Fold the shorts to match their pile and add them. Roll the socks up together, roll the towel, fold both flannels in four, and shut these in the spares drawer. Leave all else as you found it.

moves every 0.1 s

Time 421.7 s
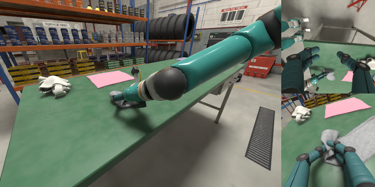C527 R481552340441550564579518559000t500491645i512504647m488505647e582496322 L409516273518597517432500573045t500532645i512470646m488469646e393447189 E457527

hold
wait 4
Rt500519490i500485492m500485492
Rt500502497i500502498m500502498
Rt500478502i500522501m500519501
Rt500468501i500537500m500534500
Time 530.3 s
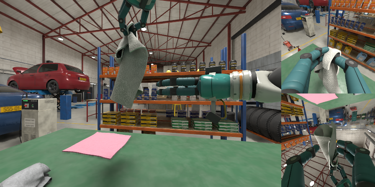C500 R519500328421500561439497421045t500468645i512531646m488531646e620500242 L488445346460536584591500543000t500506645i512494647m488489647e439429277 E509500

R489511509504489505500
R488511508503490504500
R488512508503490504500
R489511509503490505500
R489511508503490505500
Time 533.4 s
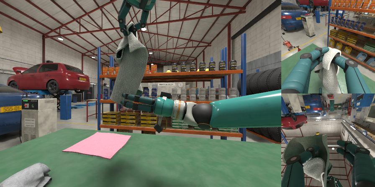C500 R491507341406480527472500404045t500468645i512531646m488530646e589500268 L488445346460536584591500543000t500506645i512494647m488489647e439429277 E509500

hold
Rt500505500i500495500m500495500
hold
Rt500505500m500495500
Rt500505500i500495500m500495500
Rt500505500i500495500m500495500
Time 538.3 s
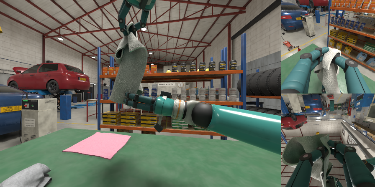C500 R491507341406480527472500404000t500493647i512506647m488506648e583525260 L488445346460536584591500542000t500506645i512494647m488489647e439429277 E509500

Re485518494
R500499500e483517494
Re484515495
R504498499501501498500 L497501501500500499500
R509496499502503495500 L495501501499501498500
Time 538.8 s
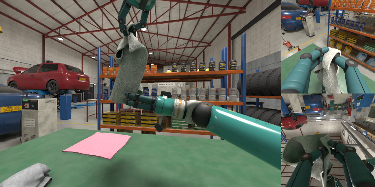C500 R492507341406482528472501404000t500493647i512506647m488506648e576532258 L488445346461537584591499542000t500506645i512494647m488489647e439429277 E509500

R511494498503503493500 L494500501499502498500
R511494497503503493500 L494501500499502498500
R512493498503504492500 L493501501499502497500
R512493498503504492500 L493502501499502497500
R513492498504504492500 L493502501499502497500
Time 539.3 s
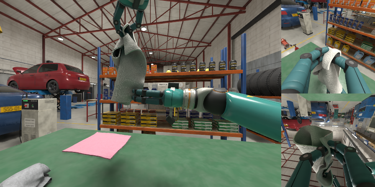C500 R498504340406493534466511407000t500494646i512506647m488505648e588526257 L484446346466540585592496539000t500506645i512495647m488489647e433429277 E509500

R513492498504504491500 L493502501499502497500
R513492497503504491500e520483498 L493503501498503497500
R512492497503504491500 L493504501498503497500
R512491498504504491500 L493503500499502497500
R513491497504504490500 L493503501499502497500
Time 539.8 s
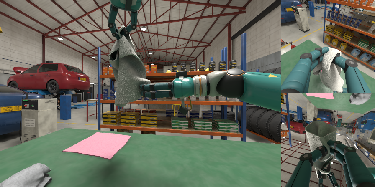C500 R505500338409507541461523411000t500494646i512506647m488505648e599516256 L481448347472544585593491535000t500506645i512495647m488489647e425431277 E509500

R513490497504505490500 L494504501499503497500
R513490497504505490500 L493504501499503497500
R512490497504505490500 L493505500498503497500
R512489498504505489500 L494505500498503496500
R512489498504505489500 L495505501499503496500
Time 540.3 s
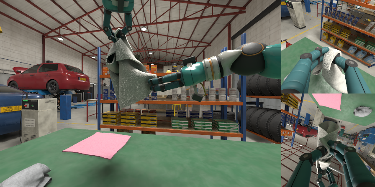C500 R512494337417521551459538417000t500494646i512506647m488505648e609500254 L477450347480548586595486530000t500506645i512495647m488489647e418433277 E509500

R511489497504505489500 L495505501499503497500
R510490497504505489500 L495506501498503497500
R510489498504505489500 L495506500498503496500
R510489498504505489500 L496506500498503496500
R509488497504505489500 L497506500498503496500
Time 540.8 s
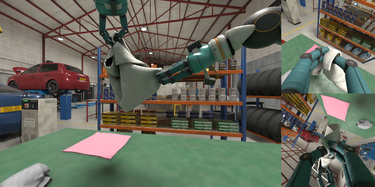C500 R519488336428532561460553425000t500494646i512506647m488505648e614485251 L475454348488551585595481525000t500506645i512495647m488489647e411435276 E509500

R508488497504505488500 L497507500499503496500
R508487498504505488500 L498507500499503496500
R507487499504505489500 L498506500498503496500
R506488498503505489500 L499507500498503496500
R506488498501504488500 L500507499498502496500
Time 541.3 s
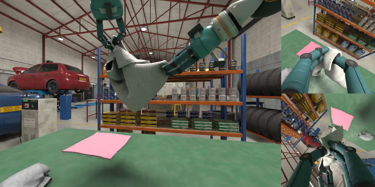C500 R523482335442542570466566433000t500494646i512506647m488505648e614475251 L474458348497555584595474520000t500506645i512495647m488489647e406438276 E509500

R506487498500503487500 L499508499497502496500
R505487498500503487500 L499508499496502497500
R504487497500503487500 L500509498496502497500
R505487497500503487500 L500509498497502496500
R505487498500502487500 L500509498497502496500
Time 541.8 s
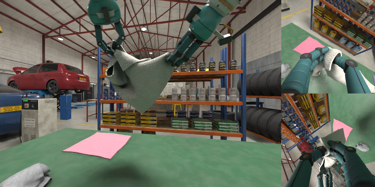C500 R527475333458554573479573434000t500494646i512506647m488505648e610465252 L474463347504560580593469518000t500506645i512495647m488489647e402441275 E509500

R504486498500502487500 L500510497497502496500
R504486497501503488500 L500510497497502496500
R504487497501503488500 L500510497497502497500
R503487497500503488500 L501510496497502497500
R503487497500503488500 L501511496497502496500
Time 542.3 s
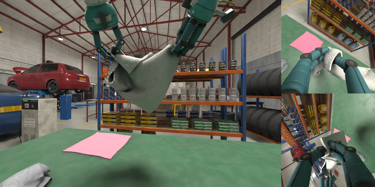C500 R529468332476561575493576436000t500494646i512506647m488505648e605455254 L475468345511564576592464517000t500506645i512495647m488489647e399444275 E509500

R503487497500502489500 L501511496497502496500
R502487497500502489500 L501511496497502497500
R502488497500503489500 L502511496497501497500e496501498
R501488497500503489500 L502511496497501497500
R501488497500502490500 L502510496497502497500
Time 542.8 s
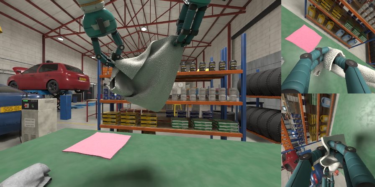C500 R531461330493565576506576435000t500494646i512506647m488505648e598447255 L476474343517567572590459516000t500506645i512495647m488489647e396446274 E509500

R501488497501502490500 L502510496498502497500
R501489498500502491500 L502510496498501497500
R500489498500502491500 L502509496497501497500
R500490498500502491500e489486498 L502509496497502497500
R500490498500502492500e489484496 L503509496498502498500
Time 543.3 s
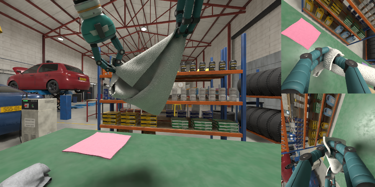C500 R532455329507565576518574435000t500494646i512506647m488505648e591440256 L477480340523569568588455516000t500506645i512495647m488489647e394448274 E509500

R500490497501502493500e490486496 L503508497499501498500
R500494498501501495500e494492498
L500502500
L500501500499500500500
hold
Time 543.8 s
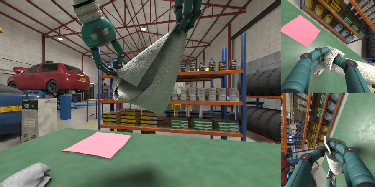C500 R532452328513564576522573435000t500494646i512506647m488505648e589436255 L478482340525570567587454515000t500506645i512495647m488489647e393449274 E509500

hold
hold
hold
hold
L499499499t500478488i500518491
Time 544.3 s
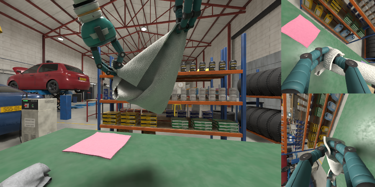C500 R532452328513564576522573435000t500494646i512506647m488505648e589436255 L478482340525570567587454515000t500506645i512495647m488489647e393449274 E509500

L498498497t500489493i500508495m500509495
L497498496t500511499i500488499m500491499
L497498496t500524500i500476500m500480500
L498498497t500525501i500476500m500477500
L498499497t500522501i500478501
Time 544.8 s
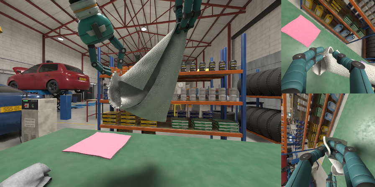C500 R532452328512564576522573435000t500494646i512506647m488505648e589436255 L476481338525570567587454515031t500524645i512478646m488474647e392449273 E509500

L499499498t500510500i500489500m500492500
hold
Li500499500
hold
hold
